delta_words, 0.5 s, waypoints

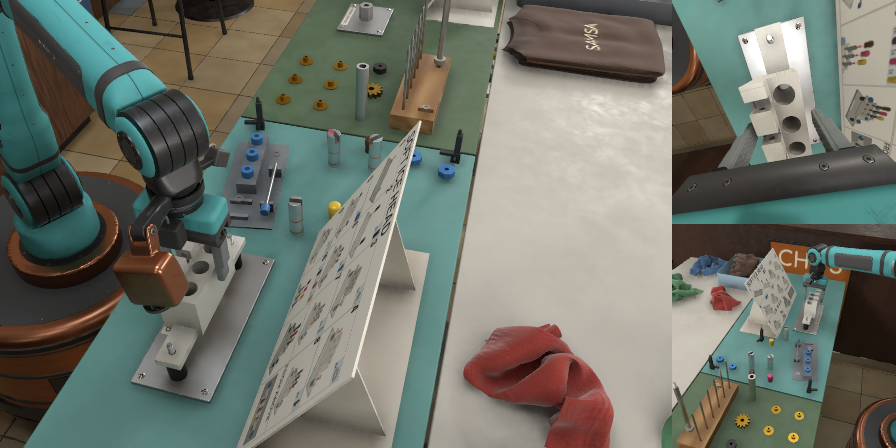R -195 652 579, 0 100 0, 97 0 -26, 74. Camera 1572, 0 70 71, 100 0 0

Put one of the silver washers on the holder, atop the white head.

R left 10 up 50 away 80 ccw 9 close 46
